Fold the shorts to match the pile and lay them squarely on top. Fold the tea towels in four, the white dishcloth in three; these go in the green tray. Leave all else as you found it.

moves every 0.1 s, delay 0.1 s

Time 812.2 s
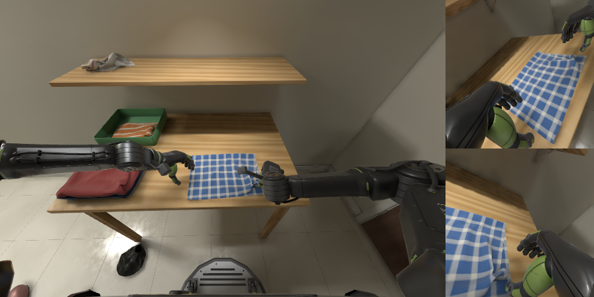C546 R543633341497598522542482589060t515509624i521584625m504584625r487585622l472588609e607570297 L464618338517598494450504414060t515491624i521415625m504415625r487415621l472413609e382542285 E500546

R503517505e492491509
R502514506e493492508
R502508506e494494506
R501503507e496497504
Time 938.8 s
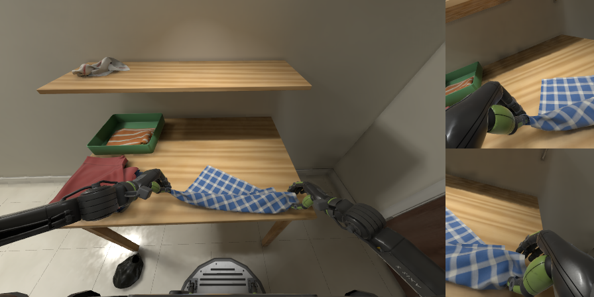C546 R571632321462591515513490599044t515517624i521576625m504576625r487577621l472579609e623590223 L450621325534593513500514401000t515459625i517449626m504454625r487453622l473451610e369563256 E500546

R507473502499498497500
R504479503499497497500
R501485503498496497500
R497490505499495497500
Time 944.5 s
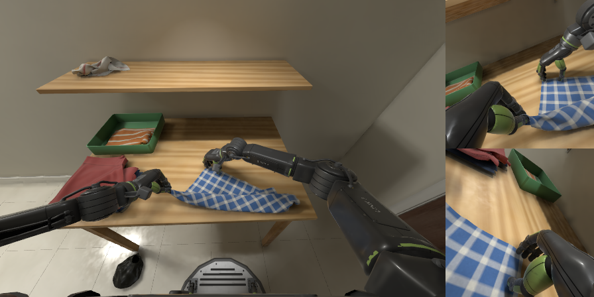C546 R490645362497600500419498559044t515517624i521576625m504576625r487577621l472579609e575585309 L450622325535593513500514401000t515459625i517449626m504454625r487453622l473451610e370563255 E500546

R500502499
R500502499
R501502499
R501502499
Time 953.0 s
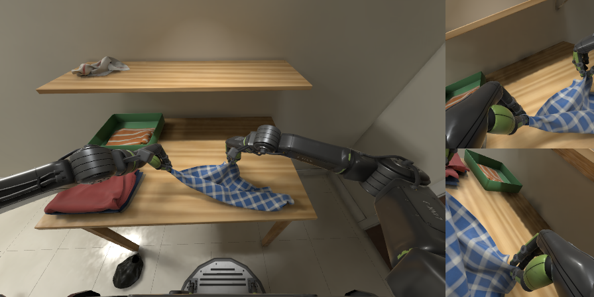C546 R512614353490599501448494585000t516532624i524545624m504547626r488547622l472549609e599573302 L454600335533594510500511401000t515459625i517449626m504454625r487453622l473451610e372561265 E500546

R517475491499509501500 L504477504499500501500
R516473491499509502500 L505476503
R515472490500508502500 L505475502499500501500
R515471490500508501500 L506474500
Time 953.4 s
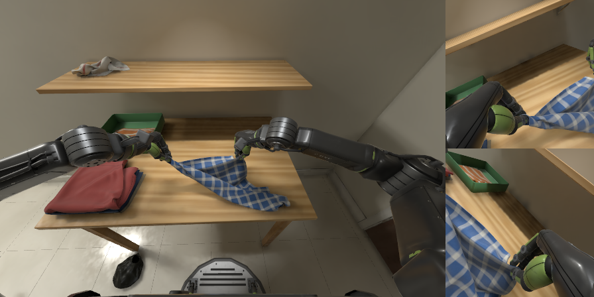C546 R519601348487599503462492592000t516532624i524545624m504547626r488547622l472549609e607567299 L456589337531595508500509400000t515459625i517449626m504454625r487453622l473451610e374559272 E500546

R514470491499507501500 L506472499500500501500
R514469491499506502500 L506470499500500501500
R514468490499506502500 L506469500499500501500
R513467490499506501500 L507468499499500501500e508485516
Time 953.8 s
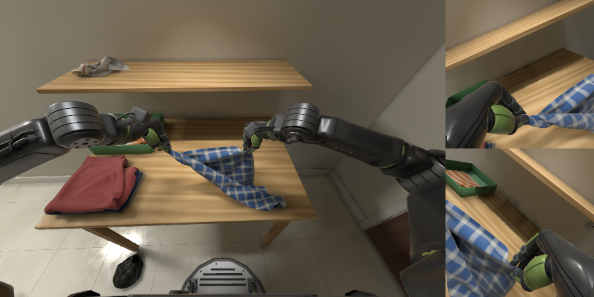C546 R526588345485599503472492596000t515532624i524545624m504547626r488547622l472549609e611560296 L458576337530595508500508400000t515459625i517449626m504454625r487453622l473451610e377555278 E500546

R512466491499507501500 L507466499500500501500
R512467490499507501500 L506466499500500502500
R511467489500506501500 L506467499
R509468489500506502500 L505468500
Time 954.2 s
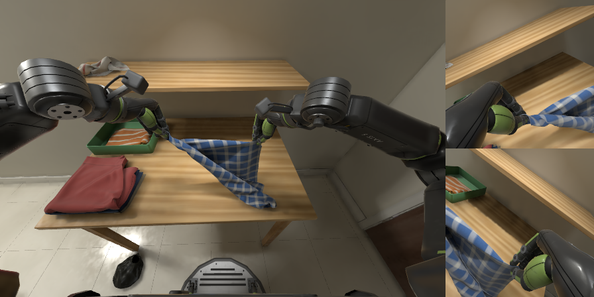C546 R530573341484599505482492598000t516533624i524545624m504546625r488547622l472549609e613553295 L461562337528596507500507400000t515459625i517449626m504454625r487453622l473451610e380548284 E500546

R507469489499506502500 L505468499500500501500
R507470488499506501500 L504469499
R506471487499504500500 L503471497499500501500
R504472487499503500500 L503473494
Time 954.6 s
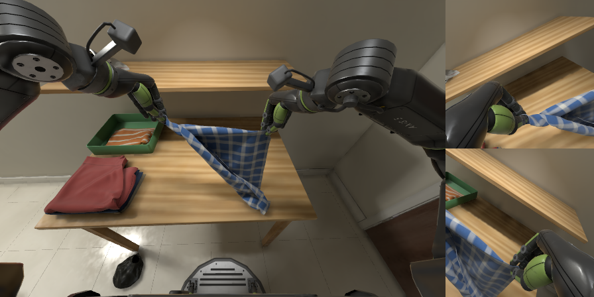C546 R533560336482598505490493599000t516533624i524545624m504546625r488547622l472549609e613546295 L462549337527596506500506400000t515459625i517449626m504454625r487453622l473451610e385542289 E500546

R504473487499502500500 L503473492499500502500
R504474486499502500500 L503473490
R503476485499502500500i495489495 L503475487
R503476485499502500500 L502476485499500501500
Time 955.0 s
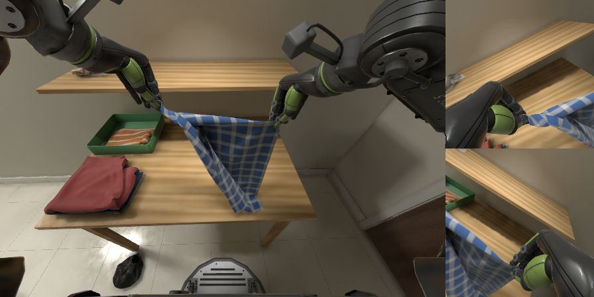C546 R535549330482598504494494600000t516534624i524546624m504546625r488547622l472549609e611539295 L464537333526596505500506400000t515459625i517449626m504454625r487453622l473451610e389535292 E500546

R503477485499502499500e498481497 L501477483499500502500e505482500
R502478485499502499500i496488494e500477493 L501478483e503479495
R502479485500502500500e501476490 L501479482499500501500e501478491
R502479485500502500500e502477489 L501479482499500501500e501477490
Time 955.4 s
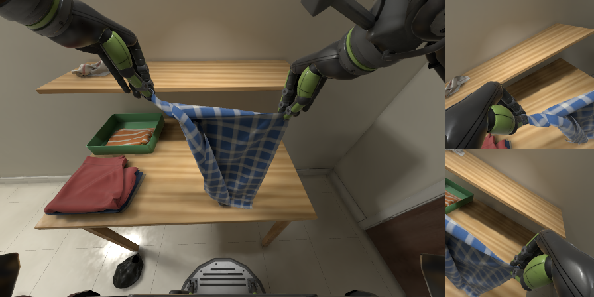C546 R536539324482598504497495600000t516534624i522546624m504545625r488547622l472549609e611530292 L464528325524597504500504400000t515459625i517449626m504454625r487453622l473451610e390526290 E500546

R502479485499502500500e501477489 L501479482e502478489
R501481486499502500500e500479488 L501481483499500501500e501479488
R501488490e500487492 L500488489e501487492
L500495495
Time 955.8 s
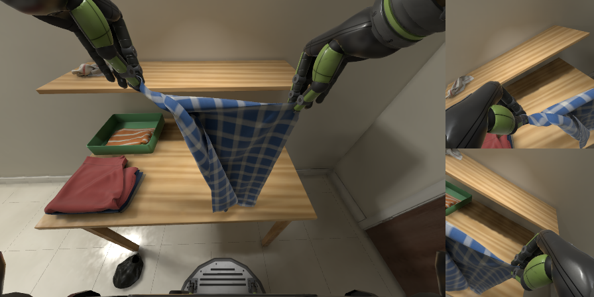C546 R536532319482598504500496600000t516534624i522547624m504546625r488547622l472549609e612521288 L464521319523597503500503400000t515459625i517449626m504454625r487453622l473451610e390518286 E500546

R500499500
L500499500
hold
hold
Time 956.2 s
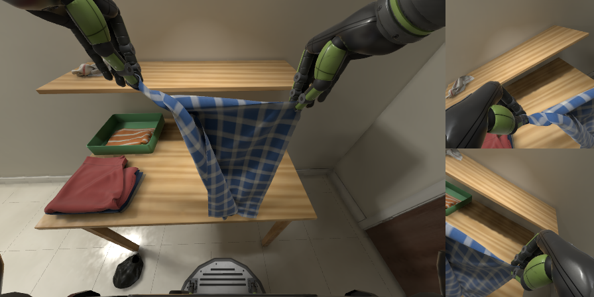C546 R536532319482598504500496600000t516534624i522547624m504546625r488547622l472549609e612521288 L464521319523597503500503400000t515459625i517449626m504454625r487453622l473451610e391518286 E500546

L499499498
R500498497 L499499498
hold
L499499499
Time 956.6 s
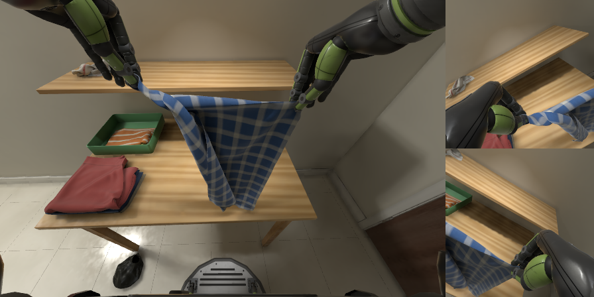C546 R536532319482598504500496600000t516534624i522547624m504546625r488547622l472549609e612521288 L464520319523597503500503400000t515459625i517449626m504454625r487453622l473451610e390518286 E500546

hold
hold
hold
R500499499
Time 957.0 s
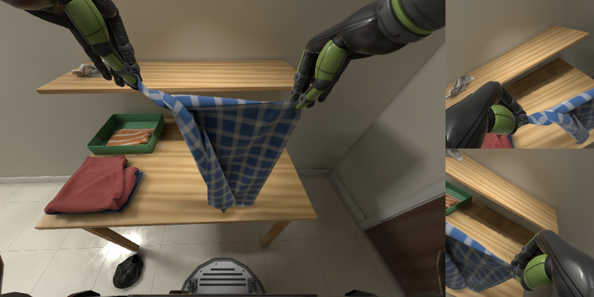C546 R536532319482598504500496600000t516534624i522547624m504546625r488547622l472549609e612521288 L464521319523597503500503400000t515459625i517449626m504454625r487453622l473451610e390518286 E500546

hold
hold
hold
hold
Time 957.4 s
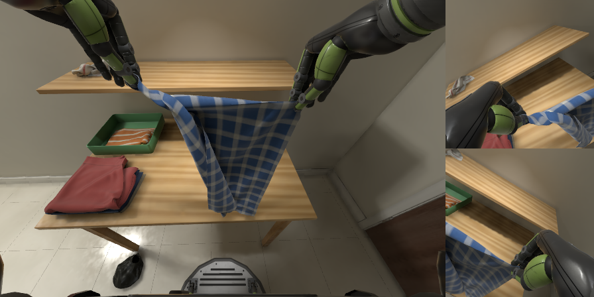C546 R536532319482598504500496600000t516534624i522547624m504546625r488547622l472549609e611521288 L464520319523597503500503400000t515459625i517449626m504454625r487453622l473451610e390518286 E500546

hold
hold
hold
hold
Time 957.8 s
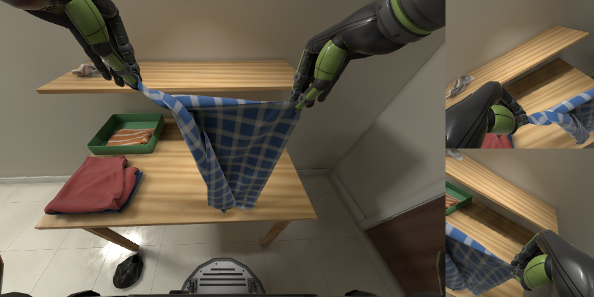C546 R536532319482598504500496600000t516534624i522547624m504546625r488547622l472549609e611521288 L464520319523597503500503400000t515459625i517449626m504454625r487453622l473451610e390518286 E500546

hold
hold
hold
hold
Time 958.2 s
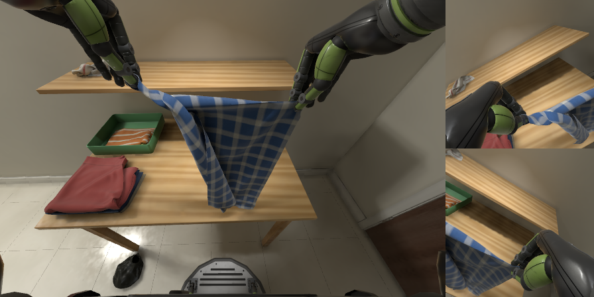C546 R536532319482598504500496600000t516534624i522547624m504546625r488547622l472549609e611521288 L464520319523597503500503400000t515459625i517449626m504454625r487453622l473451610e390518286 E500546

hold
hold
hold
hold
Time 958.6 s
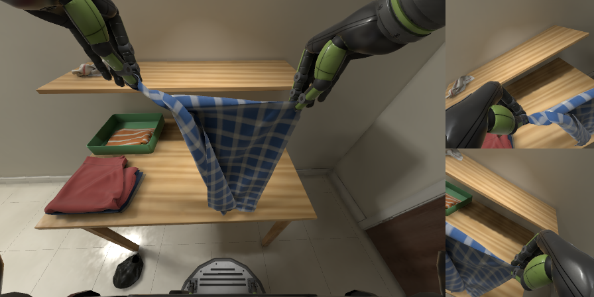C546 R536532319482598504500496600000t516534624i522547624m504546625r488547622l472549609e611521288 L464520319523597503500503400000t515459625i517449626m504454625r487453622l473451610e390518286 E500546

hold
hold
hold
hold
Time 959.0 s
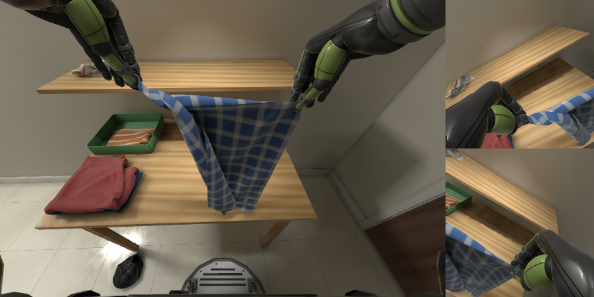C546 R536532319482598504500496600000t516534624i522547624m504546625r488547622l472549609e611521288 L464520319523597503500503400000t515459625i517449626m504454625r487453622l473451610e390518286 E500546

hold
hold
hold
hold
R500499502 L500499500501500496500
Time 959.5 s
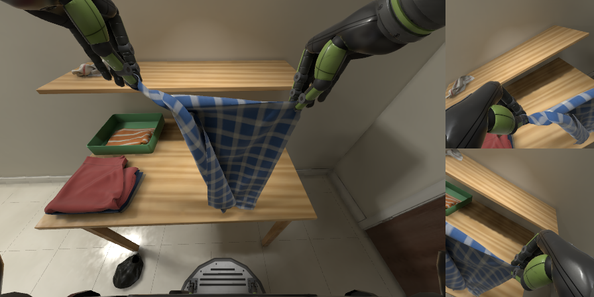C546 R536532319482598504500496600000t516534624i522547624m504546625r488547622l472549609e611521288 L464520319523597503500503400000t515459625i517449626m504454625r487453622l473451610e390518286 E500546

R499499505500499500500 L500499501501500491500
R498498506 L500499502500499489500
R498498507501499500500 L500499503500499489500
R498498507501498500500 L501499503501499488500
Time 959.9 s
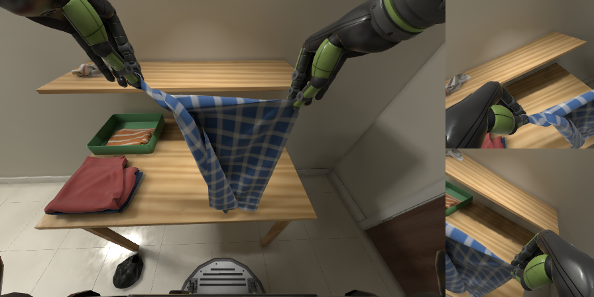C546 R535532321482598503499496600000t516534624i522547624m504546625r488547622l472549609e611522289 L465520320535594504502504400000t515459625i517449626m504454625r487453622l473451610e387522284 E500546

R498498507 L501499502501499488500
R498498507501498500500 L501499502501499487500
R498498508501498500500 L501499503501499486500
R498498509500498500500 L501500503501499486500
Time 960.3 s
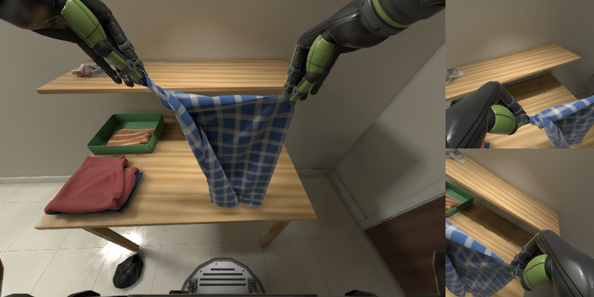C546 R535531325482598504496495600000t516534624i522547624m504546625r488547622l472549609e610522290 L466520322552585506504505400000t515459625i517449626m504454625r487453622l473451610e382529281 E500546

R498498509500498500500 L501500504500499485500
R498498509501498500500 L502500504500499484500
R498498509 L502500504501499484500
R498498510501498501500 L502500503501499484500
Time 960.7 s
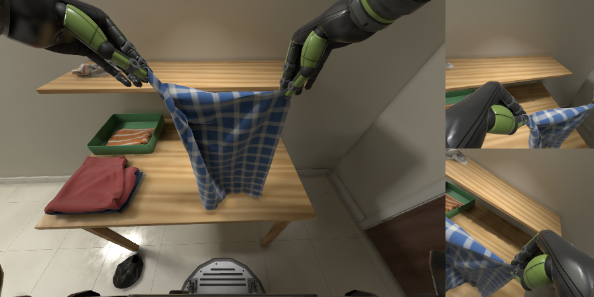C546 R534531330483598504493495600000t516534624i522547624m504546625r488547622l472549609e609523292 L467520325570571507506504400000t515459625i517449626m504454625r487453622l473451610e377536276 E500546

R498498510 L501500503501499484500
R498498510501498500500 L502500504501499484500
R498498510501498500500 L502501504501499484500e491512483
R499498509501498500500 L502501504501499484500e493510484
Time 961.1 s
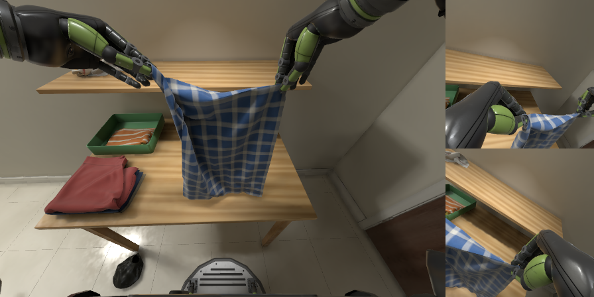C546 R532530335482598504490494599000t516534624i522547624m504546625r488547622l472549609e607524294 L468520327585551509509504400000t515459625i517449626m504454625r487453622l473451610e373543270 E500546

R499498508501498500500 L502500504500498485500e494509487
R498498509500498500500 L503500503500499485500
R498498509500498500500 L503501503501499486500
R499498508 L502501504501499487500
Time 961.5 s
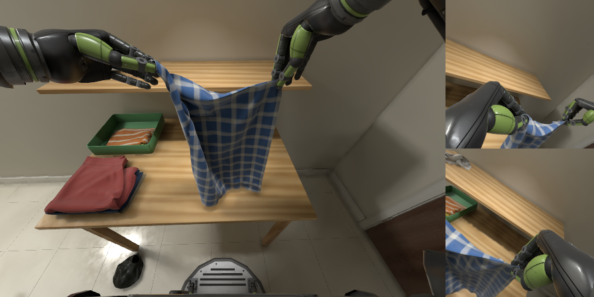C546 R531530339482598504487494599000t516534624i522547624m504546625r488547622l472549609e606524296 L470520329595530511511502401000t515459625i517449626m504454625r487453622l473451610e371547265 E500546

R499498507501499500500 L503501503501499487500
R499498507501498501500 L503500503500499488500
R499498506 L503500502500499489500
R499498506501499500500 L503500502501498489500
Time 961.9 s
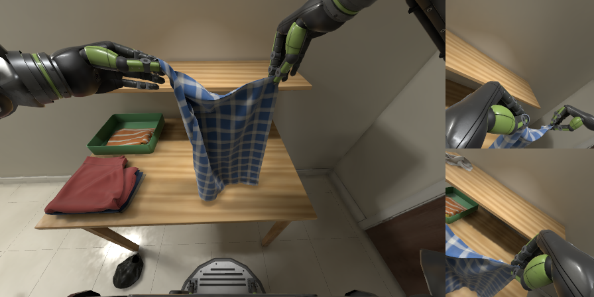C546 R531530343481598504484493599000t516534624i522547624m504546625r488547622l472549609e605525297 L471520331598512513513501401000t515459625i517449626m504454625r487453622l473451610e370549262 E500546

R499498506501499500500 L502500502501499490500
R500499503500499500500 L501500501500500494500
hold
hold
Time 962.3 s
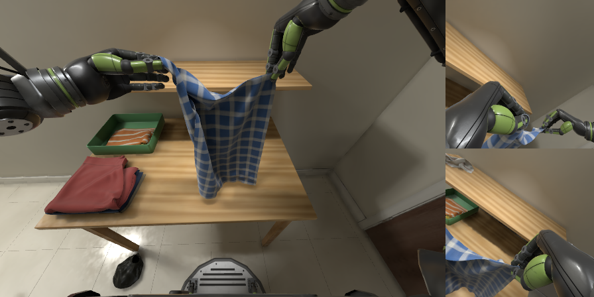C546 R530529346482598504483493598000t516534624i522547624m504546625r488547622l472549609e604525297 L471520332599500514514500401000t515459625i517449626m504454625r487453622l473451610e370550262 E500546

hold
hold
hold
L502499499
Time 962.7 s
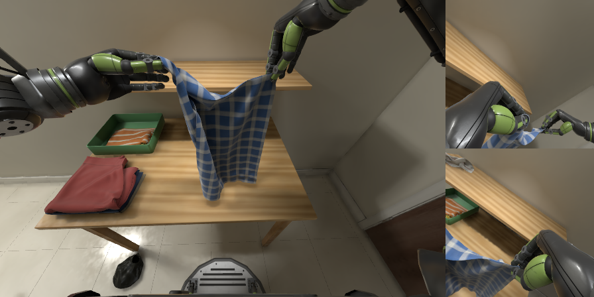C546 R530529346482598504483493598000t516534624i522547624m504546625r488547622l472549609e604525297 L471520332599501514514500401000t515459625i517449626m504454625r487453622l473451610e370550262 E500546

R502499499
hold
R501499499
hold
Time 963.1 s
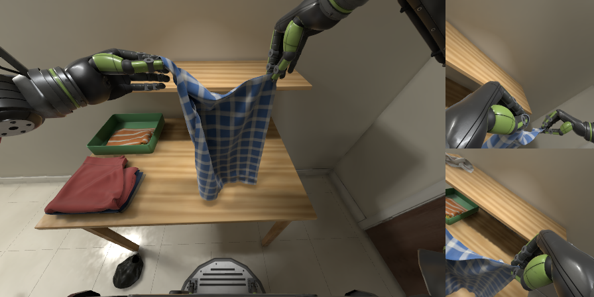C546 R531529346482598504483493598000t516534624i522547624m504546625r488547622l472549609e604525297 L472520332599501514514500401000t515459625i517449626m504454625r487453622l473451610e370550262 E500546

hold
hold
hold
hold
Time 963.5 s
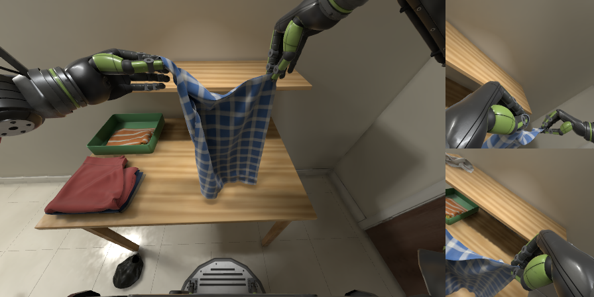C546 R531529346482598504483493598000t516534624i522547624m504546625r488547622l472549609e604525297 L472520332599501514514500401000t515459625i517449626m504454625r487453622l473451610e370550262 E500546

hold
hold
hold
hold
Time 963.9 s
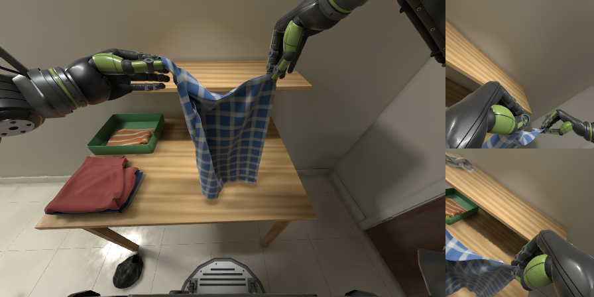C546 R530529346482598504483493598000t516534624i522547624m504546625r488547622l472549609e604525297 L472520332599501514514500401000t515459625i517449626m504454625r487453622l473451610e370550262 E500546

hold
hold
hold
hold
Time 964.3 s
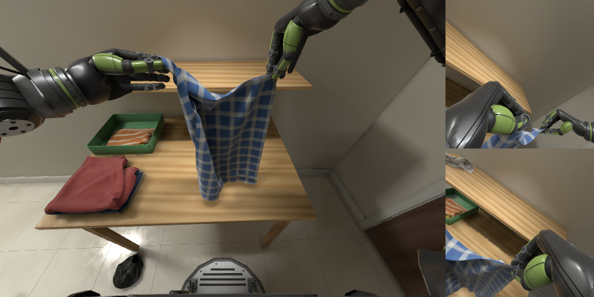C546 R530529346482598504483493598000t516534624i522547624m504546625r488547622l472549609e604525297 L472520332599501514514500401000t515459625i517449626m504454625r487453622l473451610e370550262 E500546

hold
L501499499500500499500
L502498500501501498500
Re500500500 L504497502503504496500e501498502
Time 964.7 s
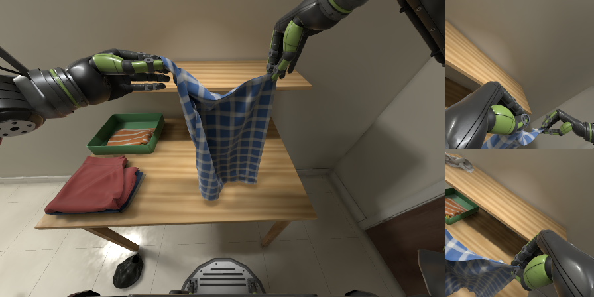C546 R530529346482598504483493598000t516534624i522547624m504546625r488547622l472549609e604525297 L472519333599499513513500401000t515459625i517449626m504454625r487453622l473451610e370551263 E500546

L505497504504507493500e502496501
L505497504505508491500e501498503
L503498504506508490500e502498504
Re500500500 L501499503506508490500e501497504
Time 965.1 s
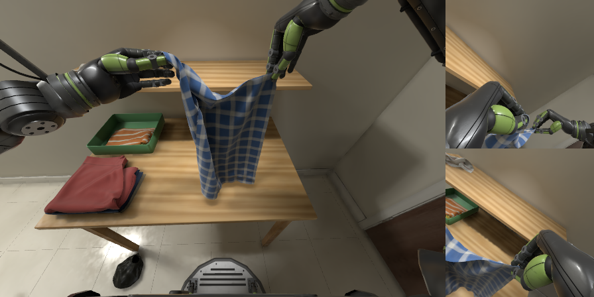C546 R530529346482598504483493598000t516534624i522547624m504546625r488547622l472549609e604525297 L474518334599486501502507400000t515458625i517449626m504454625r487453622l473451610e371549264 E500546

L499500502506507492500e502497503
L499500501504505494500
L499499500503503496500
hold
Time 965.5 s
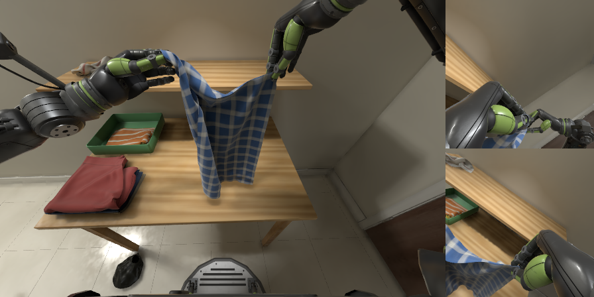C546 R531529346482598504483493598000t516534624i522547624m504546625r488547622l472549609e604525297 L473518335597477491494514401000t515458625i517449626m504454625r487453622l473451610e371548265 E500546

hold
hold
hold
hold
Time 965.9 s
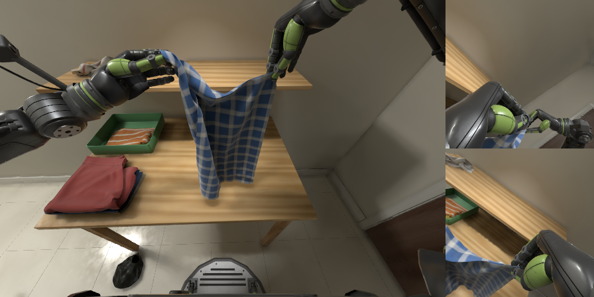C546 R530529346482598504483493598000t516534624i522547624m504546625r488547622l472549609e604525297 L473518335597477491494514401000t515458625i517449626m504454625r487453622l473451610e371548265 E500546

hold
hold
hold
hold
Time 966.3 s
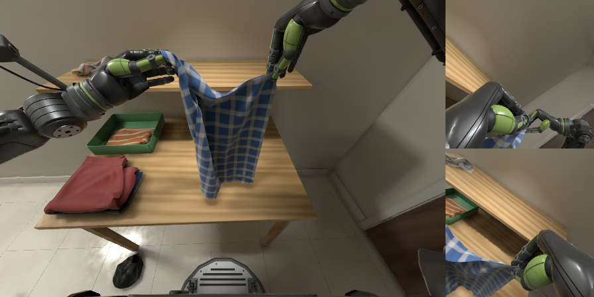C546 R530529346482598504483493598000t516534624i522547624m504546625r488547622l472549609e604525297 L473518335597477491494514401000t515458625i517449626m504454625r487453622l473451610e371548265 E500546

hold
hold
hold
hold
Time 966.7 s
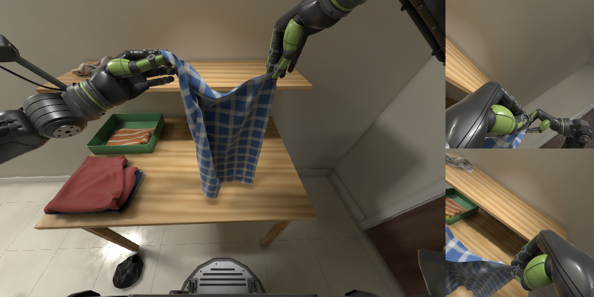C546 R530529346482598504483493598000t516534624i522547624m504545625r488547622l472549609e604525297 L473518335597477491494514401000t515458625i517449626m504454625r487453622l473451610e371548265 E500546

hold
hold
hold
hold
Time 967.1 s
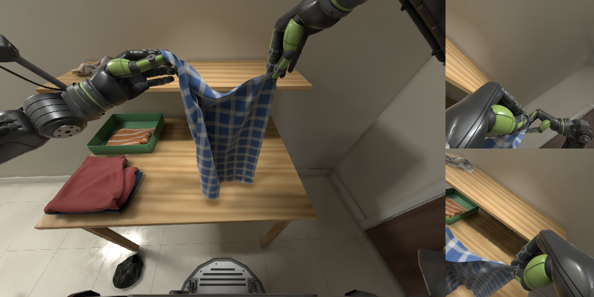C546 R530529346482598504483493598000t516534624i522547624m504546625r488547622l472549609e604525297 L473518335597477491494514401000t515458625i517449626m504454625r487453622l473451610e371548265 E500546

hold
hold
hold
hold
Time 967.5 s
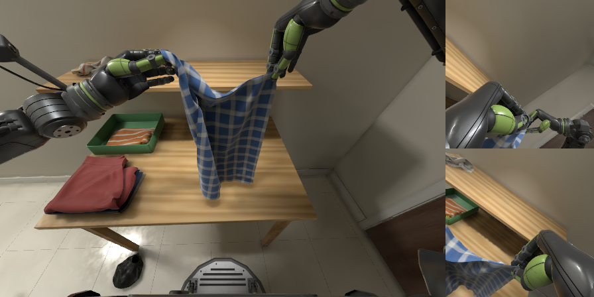C546 R530529346482598504483493598000t516534624i522547624m504545625r488547622l472549609e604525297 L473518335597477491494514401000t515458625i517449626m504454625r487453622l473451610e371548265 E500546

hold
hold
hold
hold
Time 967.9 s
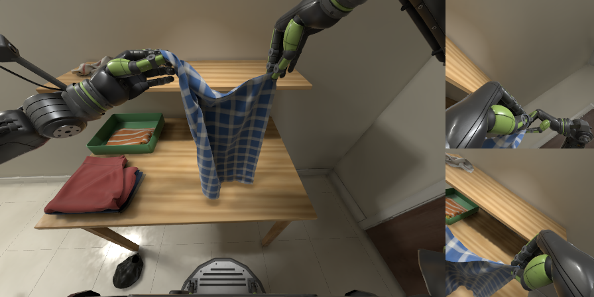C546 R530529346482598504483493598000t516534624i522547624m504545625r488547622l472549609e604525297 L473518335597477491494514401000t515458625i517449626m504454625r487453622l473451610e371548265 E500546

hold
hold
hold
hold
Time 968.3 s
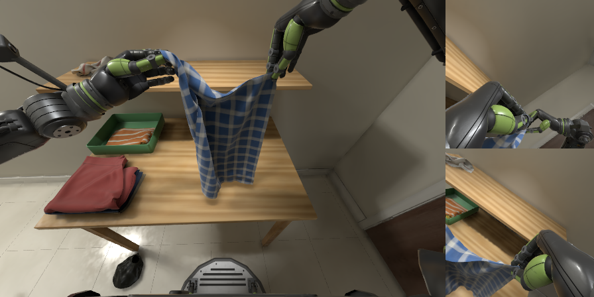C546 R530529346482598504483493598000t516534624i522547624m504545625r488547622l472549609e604525297 L473518335597477491494514401000t515458625i517449626m504454625r487453622l473451610e371548265 E500546

hold
hold
L495501498506497502500
L490502498512495505500
L492501498515496506500
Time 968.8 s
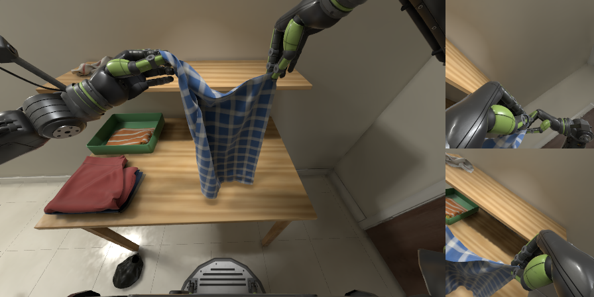C546 R530529346482598504483493598000t516534624i522547624m504545625r488547622l472549609e604525297 L471519335598480493497520402000t515458625i517449626m504454625r487453622l473451610e370549263 E500546

L498499498516498505500
L501499499515499505500
L501498499516498506500
L501497498516498506500
